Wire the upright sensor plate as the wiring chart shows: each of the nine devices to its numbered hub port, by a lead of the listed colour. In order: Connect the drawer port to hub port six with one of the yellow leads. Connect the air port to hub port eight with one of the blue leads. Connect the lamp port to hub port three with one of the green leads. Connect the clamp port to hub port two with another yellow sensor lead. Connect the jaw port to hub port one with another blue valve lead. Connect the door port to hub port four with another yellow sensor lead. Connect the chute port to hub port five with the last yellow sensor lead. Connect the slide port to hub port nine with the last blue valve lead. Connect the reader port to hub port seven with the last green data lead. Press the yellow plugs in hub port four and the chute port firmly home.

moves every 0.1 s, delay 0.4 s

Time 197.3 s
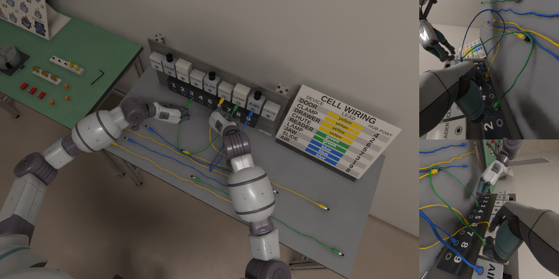C565 R518759395543561566416500554006t525540633i527577635m508554593e544760244 L463788420533562571409501542006t524461634i526423636m509446592e327767338

L500500500e517520488
Le508510494
hold
hold
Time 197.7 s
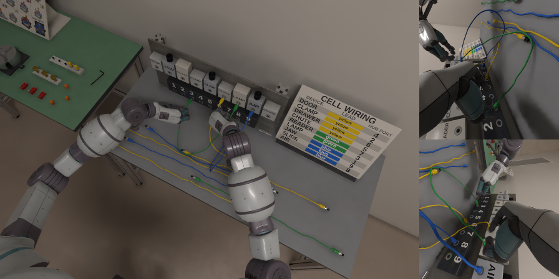C565 R518759395543561566416500554006t525540633i527577635m508554593e544760244 L463788421533562571409501542006t524461634i526423636m509446592e334779332

hold
R495504488500507500500 L492497488500492500500
R491507476500514500500 L482494476500485500500
R491509471501517500500 L474494473501481500500
R495509472501517500500 L470494479501481499500
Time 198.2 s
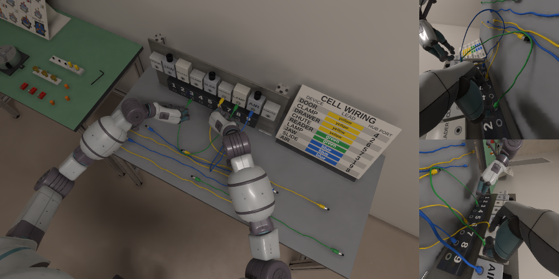C565 R518759395543561566416500555006t525540633i527577635m508554593e544760244 L463789421533562571409501541006t524461634i526423636m509446592e338784329

R498515476501516500500 L469499486500481499500e490521476
R500517479501517500500 L468502492500481500500e494521476
R502517480501517500500 L468503495501481500500
R503516480500517500500 L468503497501481500500
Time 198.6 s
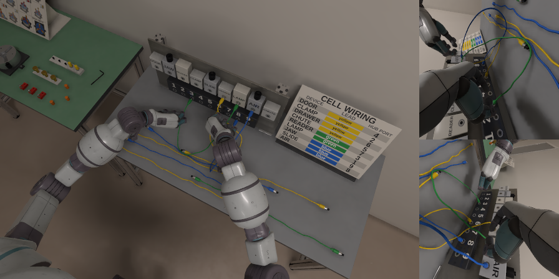C565 R516762385554561558428499569006t525540633i526577635m508554593e542768238 L454786412518561577402501522006t524461634i526423636m509446593e331791321

R504516481500517499500 L468504499501481500500
R504516482501517499500 L469505501501481500500
R504518483501517500500 L470506502501481500500
R505518483501517500500 L469505503501480500500
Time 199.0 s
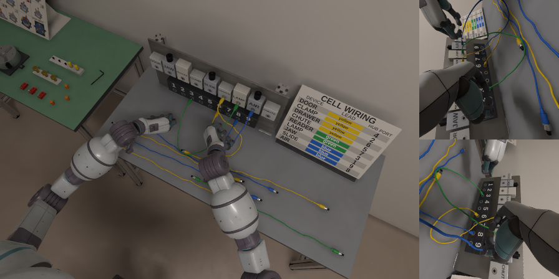C565 R517769376565561545446497584006t525540633i526577635m508554593e538776234 L440787409498561579400502496006t524461634i526423636m509446593e329799312

R506518483500517499500 L469505503500480500500
R505518483500517499500 L469505502500481500500
R505519484500517500500 L469506502501481500500
R506519484500517500500 L468506502501481500500
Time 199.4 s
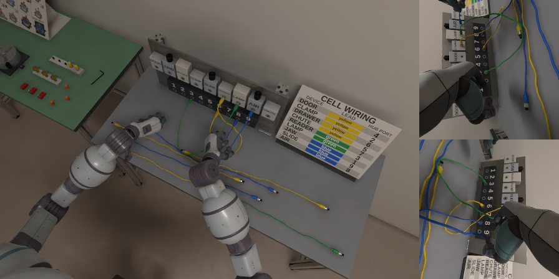C565 R519776367574561529467496594006t525540633i526577635m508554593e533784233 L426788409478561576405504469006t524461634i526423636m509446593e330804305

R506520484500517499500 L469506503501481500500
R506520484501517499500 L468508504500481500500
R507522484501517500500e488510501 L468512505500481500500
R507523485500517500500 L467513506500481501500
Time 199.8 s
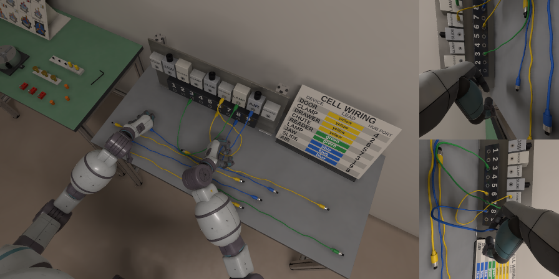C565 R522783360578561511490495599006t525540633i526577635m508554593e527790232 L411791410459561568417505445006t524461634i526423636m509446593e333809299

R508525485500517500500 L468517507501481501500
R507526486500516500500 L470520508501482500500
R507525488500513499500 L474522509500485500500
R507522491500508499500 L479521509500489500500
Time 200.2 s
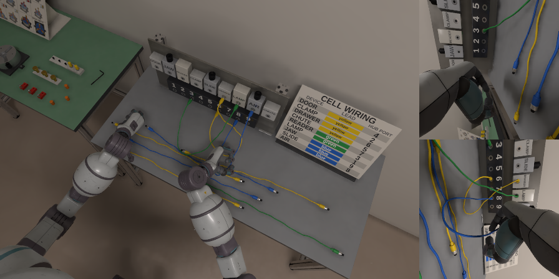C565 R525792352579562493514493599006t525540633i526577635m508554593e522795232 L397794411443561555434506425006t524461634i526423636m509446593e336811296

R506519494500504500500 L486519508500494501500
R504514496 L491515505
R502507498 L495508503
hold
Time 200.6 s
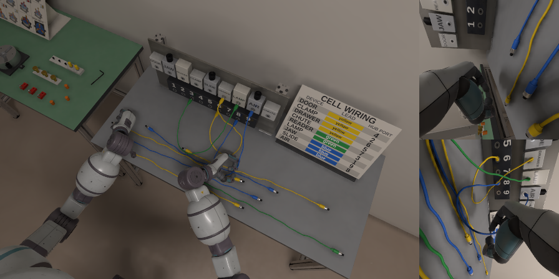C565 R528802346576562477534493594006t525540633i526577635m508554593e517799231 L384802414432562540454507412006t524461634i526423636m509446593e339813293

hold
R500501500
hold
hold
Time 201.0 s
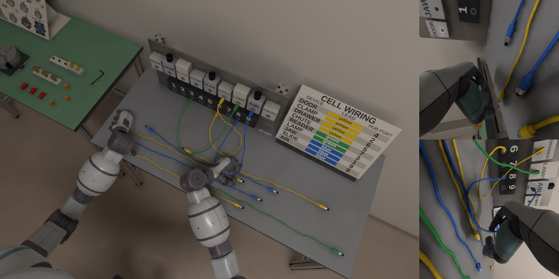C565 R529807344575562476536493593006t525540633i526577635m508554593e517800229 L381807416430561538457507410006t524461634i526423636m509446593e338814292

L501500500
R501501501 L501500501
hold
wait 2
R502509499 L497509501
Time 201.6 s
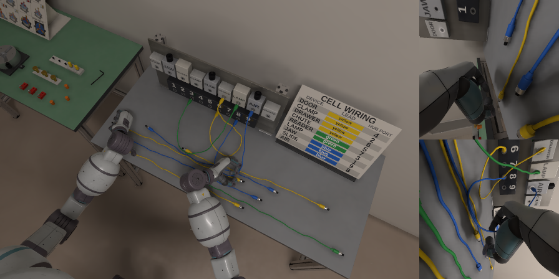C565 R529807344575562476536493593006t525540633i526577635m508554593e517800229 L381807416430561538457507410006t524461634i526423636m509446593e338814293

R505517498e501501494 L495517502
R507520497499501500500e502501493 L494519503
R506514498 L494514503
R503512499500500500500 L496513501
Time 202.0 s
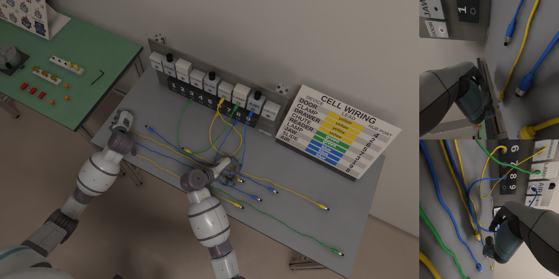C565 R530808345575562476536493593006t525540633i526577635m508554593e517800228 L381807416431561538457507410006t524461634i526423636m509446593e338814292

R500509500 L499511500
R500509500 L500509500
R500509500 L500508500
R500507500 L500505500
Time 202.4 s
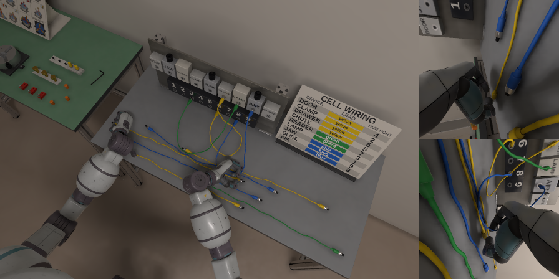C565 R532815344575561475537494593006t525540633i526577635m508554593e517801226 L379814417430561538457507410006t524461634i526423636m509446593e336814290

Rt500499500 Lt501500500
Li500501499
Rt501499501
Rt501501501i500499501 Lt501499501i500502500
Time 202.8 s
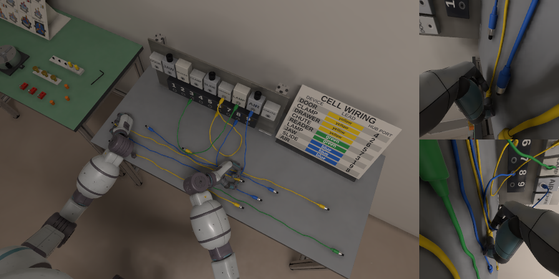C565 R532817344575561475537493593006t524540633i526577635m508554593e516802225 L378817417430561538457507410006t523461633i526422636m509446593e336815289

Rt501504501i501496501 Lt501496501i501505500
Ri501495500
R501506500t501504500i500497500 Lt501496500i501506500
Rt501503500i500500499 Lt501500500i501506500
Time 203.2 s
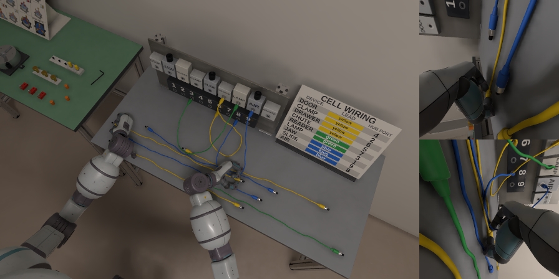C565 R532817344575562476537492593006t523540633i526578635m508554593e516802225 L378817417431561538457507410006t523460633i526422635m509446593e336815289

Rt500498500i500499499 Lt501499498i500503498
Rt501503498i501494498m500500499 Lt501494496i501507495m500500497
Rt502507496i502488496m500499496 L500505500499500500500t502488494i502511493m500501496
R500505500t503512494i503485493 L501503500t502488495i502512494
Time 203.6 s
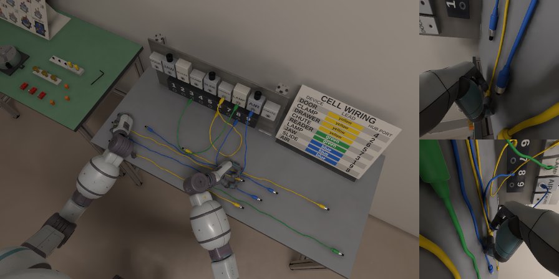C565 R532817344575562476536492593002t523543633i526577636m508554593e516802225 L378817417431561538457507410001t523457634i527425636m509446593e336815289

R498499500499500500500t502511495m500500496 L502498499m500500496
R496493500m500500496 L503491498500500501500t502488495m500500496
R494486501m500500496 L505484497t501490495i502511495m500500496
R494481502t501508496i502490496m500500496 L506481497t500494497i501507497m500500496
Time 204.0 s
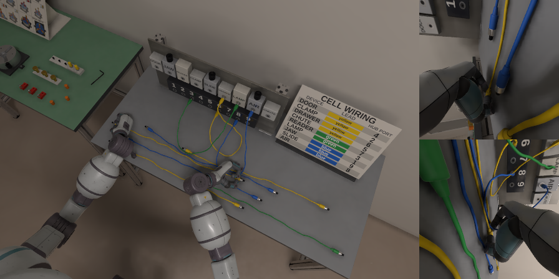C565 R532817344575562476536492593000t524545632i526576635m508554591e516802225 L378817417431561538457507410000t524457632i527426634m509446590e336815289

R493480502t500504498i501493498m500500496 L507481497t500496498i501506498m500500496
R494482503m500500496e502495510 L506483497m500500496
R496489502t500505498m500500496 L504489498t501495498m500499497
Rm500501497 Lm500499498
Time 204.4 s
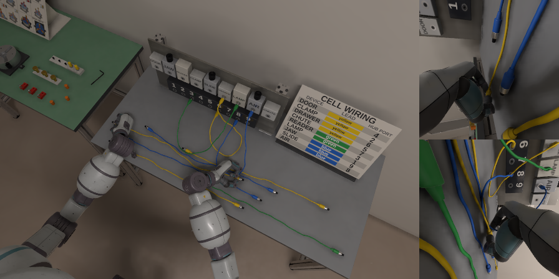C565 R531814344575561476536492593000t525545633i527575635m508554586e516802226 L380814417430561538457507410000t524456633i527427635m509447585e336815290

R500500500
Lm500498499
hold
hold
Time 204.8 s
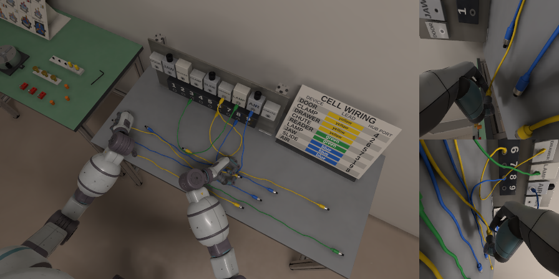C565 R528807345575561476536492593000t524544633i527574636m508554581e517800230 L382807415430561538457507410000t524457633i527427635m509446580e339814292

hold
R494496494 L499493490
R488492488 L497485480
R483487482 L497476472
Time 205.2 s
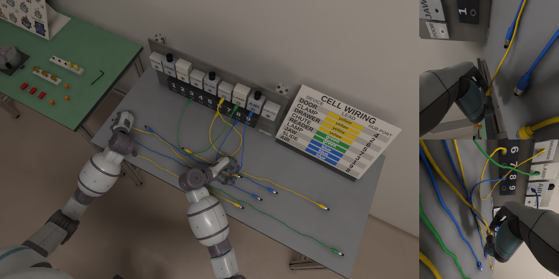C565 R528807345575561475536493593000t524544633i527574636m508555579e517800230 L382807416430561538457507410001t524457633i527427635m509444579e339814292

R481484479m500501499 L497470469t501493497i501506497
R479480478t501508497i501492496 L500463471t501492496i502508496
R478475478t501509496i501491495e500499501 L504457476t501491496i502509495
R479469482t502510496i502490495e495500507 L509455486500505500500t501489495i502510494
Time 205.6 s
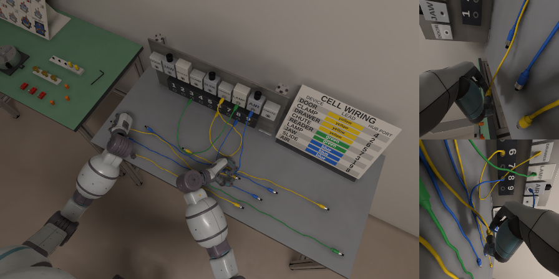C565 R525805342575562476536492593000t524544633i527574636m508555579e516801229 L381803410430561539457507410001t524457633i527427635m509444579e338815291

R482465488t502512494i502488494e483506511 L512457496500511499500t502488495i502511494
R486463496499499500500t502513494i502487493e473512514 L515463503499515499500t502487494i502512494
R490463502499495500500t502514493i502486493e470512515 L520468507500517498500i502513494
R495467508499491499500i503486493e479508511 L526477507500519498500t501487494
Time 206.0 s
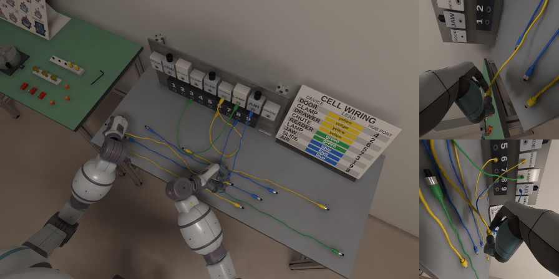C565 R516796333575562476536492593000t524544633i527573635m508556579e516802227 L382787399431561540455508411001t524457633i527427635m509444579e338815290

R499471511499487499500e495499508 L530485507500519498500
R500475514499485499500 L532494506500519498500
R500479516499485499500 L533500506501519498500
R498483519499485499500 L532505505501519497500
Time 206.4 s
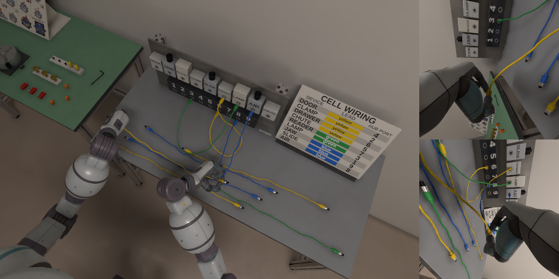C565 R511779332576562481529493595000t524544633i527573636m508556578e505806233 L392771401445562556434509425001t524457633i527427635m509444579e337810299

R497485521500484500500 L530509505500520497500
R497487521500484500500 L529511505500520498500
R497490521500485500500 L529511504501520498500
R497493522499485500500 L529512504501519497500
